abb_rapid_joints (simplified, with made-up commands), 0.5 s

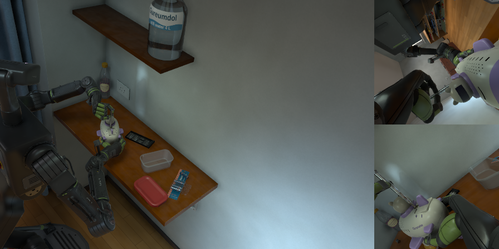R joints 20 30 -59 117 -32 -43 149, 463 20 81, 44 88 -20, 89 -45 -1, 73, tips 16 3 125, 22 92 126, 5 90 125, -12 85 121, -28 104 102. L joints 49 34 -37 96 122 -71 -144, 470 19 225, 45 -87 -20, 89 44 7, 0, tips 18 -36 107, 19 -54 107, 6 -45 61, -10 -44 55, -23 -42 50. Torso joints 399. Base. Camera -292 -1062 1271, 61 49 -62, 71 -70 14
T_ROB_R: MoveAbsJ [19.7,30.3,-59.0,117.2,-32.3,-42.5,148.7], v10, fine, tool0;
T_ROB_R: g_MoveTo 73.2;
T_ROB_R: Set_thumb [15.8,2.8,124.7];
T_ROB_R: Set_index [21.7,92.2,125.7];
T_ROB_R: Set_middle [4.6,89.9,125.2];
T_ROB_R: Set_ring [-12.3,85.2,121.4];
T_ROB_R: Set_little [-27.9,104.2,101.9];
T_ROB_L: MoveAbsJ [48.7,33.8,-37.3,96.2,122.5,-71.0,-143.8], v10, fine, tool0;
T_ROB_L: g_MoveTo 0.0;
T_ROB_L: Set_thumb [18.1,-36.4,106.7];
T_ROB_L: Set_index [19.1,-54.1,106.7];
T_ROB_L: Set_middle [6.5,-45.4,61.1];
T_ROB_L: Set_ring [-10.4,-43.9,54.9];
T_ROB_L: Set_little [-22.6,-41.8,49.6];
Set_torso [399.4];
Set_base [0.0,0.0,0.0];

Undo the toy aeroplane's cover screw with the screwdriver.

T_ROB_R: MoveAbsJ [19.7,30.3,-59.0,117.1,-32.4,-42.5,148.7], v10, fine, tool0;
T_ROB_R: g_MoveTo 58.4;
T_ROB_R: Set_thumb [20.4,56.9,110.8];
T_ROB_R: Set_index [20.2,54.7,121.6];
T_ROB_R: Set_middle [5.3,70.1,121.4];
T_ROB_R: Set_ring [-12.3,85.0,121.4];
T_ROB_R: Set_little [-28.1,104.8,101.3];
T_ROB_L: MoveAbsJ [48.2,33.9,-36.7,96.5,121.9,-70.6,-143.3], v10, fine, tool0;
T_ROB_L: g_MoveTo 0.5;
T_ROB_L: Set_thumb [20.1,-48.5,101.5];
T_ROB_L: Set_index [23.1,-39.1,93.7];
T_ROB_L: Set_middle [6.5,-45.1,62.7];
T_ROB_L: Set_ring [-10.5,-44.0,55.3];
T_ROB_L: Set_little [-22.2,-41.7,49.7];
